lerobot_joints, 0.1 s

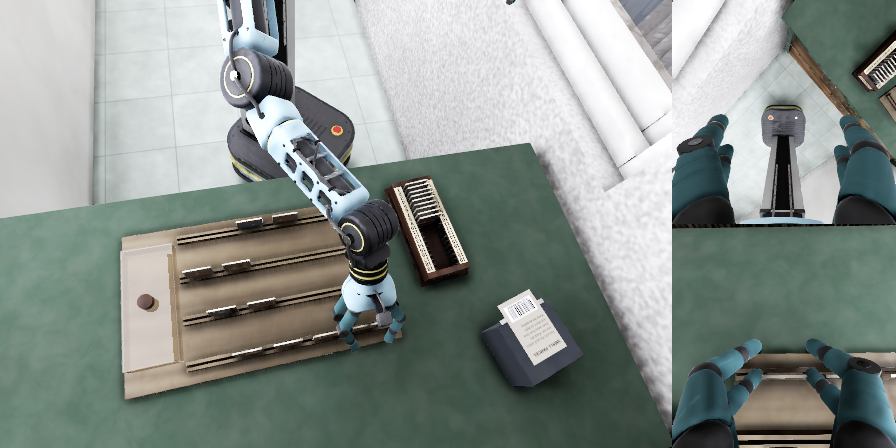R joints 47 45 -20 47 28 -62 121, 611 -626 65, 41 -40 -82, -70 -71 0, 45, tips 19 -31 131, 19 30 131, -19 32 131, -19 -32 131. L joints 120 6 -99 65 -61 98 -32, 494 -4 336, 0 0 -100, 0 -100 0, 112, tips 19 66 131, 19 -66 131, -19 -66 131, -19 66 131. Torso joints 679. Base. Camera 556 -771 759, -14 38 -92, 84 54 10
{"right_j1.pos": 46.8, "right_j2.pos": 45.1, "right_j3.pos": -19.8, "right_j4.pos": 47.1, "right_j5.pos": 27.9, "right_j6.pos": -61.9, "right_j7.pos": 120.8, "right_grip.pos": 40, "right_thumb_x.pos": 18.6, "right_thumb_y.pos": -30.9, "right_thumb_z.pos": 130.8, "right_index_x.pos": 18.6, "right_index_y.pos": 30.4, "right_index_z.pos": 131.0, "right_middle_x.pos": -18.6, "right_middle_y.pos": 31.7, "right_middle_z.pos": 131.1, "right_ring_x.pos": -18.6, "right_ring_y.pos": -31.7, "right_ring_z.pos": 131.2, "left_j1.pos": 120.0, "left_j2.pos": 6.3, "left_j3.pos": -99.4, "left_j4.pos": 64.7, "left_j5.pos": -60.6, "left_j6.pos": 97.6, "left_j7.pos": -32.0, "left_grip.pos": 100, "left_thumb_x.pos": 18.6, "left_thumb_y.pos": 66.1, "left_thumb_z.pos": 131.0, "left_index_x.pos": 18.6, "left_index_y.pos": -66.1, "left_index_z.pos": 131.0, "left_middle_x.pos": -18.6, "left_middle_y.pos": -66.1, "left_middle_z.pos": 131.0, "left_ring_x.pos": -18.6, "left_ring_y.pos": 66.1, "left_ring_z.pos": 131.0, "t1.pos": 678.8, "forward.pos": 0.0, "left.pos": 0.0, "turn_left.pos": 0.0}

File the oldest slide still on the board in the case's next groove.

{"right_j1.pos": 46.8, "right_j2.pos": 45.1, "right_j3.pos": -19.9, "right_j4.pos": 47.1, "right_j5.pos": 27.9, "right_j6.pos": -61.9, "right_j7.pos": 120.8, "right_grip.pos": 41, "right_thumb_x.pos": 18.6, "right_thumb_y.pos": -30.5, "right_thumb_z.pos": 130.8, "right_index_x.pos": 18.6, "right_index_y.pos": 30.5, "right_index_z.pos": 131.0, "right_middle_x.pos": -18.6, "right_middle_y.pos": 31.2, "right_middle_z.pos": 131.0, "right_ring_x.pos": -18.6, "right_ring_y.pos": -31.3, "right_ring_z.pos": 131.1, "left_j1.pos": 120.0, "left_j2.pos": 6.3, "left_j3.pos": -99.4, "left_j4.pos": 64.7, "left_j5.pos": -60.6, "left_j6.pos": 97.6, "left_j7.pos": -32.0, "left_grip.pos": 100, "left_thumb_x.pos": 18.6, "left_thumb_y.pos": 66.1, "left_thumb_z.pos": 131.0, "left_index_x.pos": 18.6, "left_index_y.pos": -66.1, "left_index_z.pos": 131.0, "left_middle_x.pos": -18.6, "left_middle_y.pos": -66.1, "left_middle_z.pos": 131.0, "left_ring_x.pos": -18.6, "left_ring_y.pos": 66.1, "left_ring_z.pos": 131.0, "t1.pos": 678.8, "forward.pos": 0.1, "left.pos": 0.1, "turn_left.pos": 0.0}
